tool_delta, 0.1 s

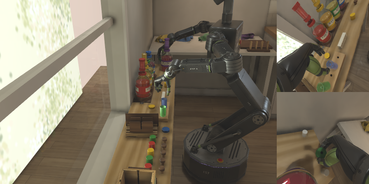R 183 754 2243, -8 99 -15, -53 8 84, 36, tips 15 20 124, 24 70 125, 7 71 125, -10 40 63, -21 40 56. L 128 690 1417, 0 100 1, 66 1 -75, 56, tips 15 -11 125, 23 -82 125, 6 -82 125, -10 -40 66, -21 -39 60. Base. Camera 825, -2 44 90, 100 4 0

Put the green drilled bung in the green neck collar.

R522504451498500496485t501516497i499491498m500490497r500500498l501501498 L499507515500500500501t500500499i501499500m500500500r500500500l500500500 B500500500
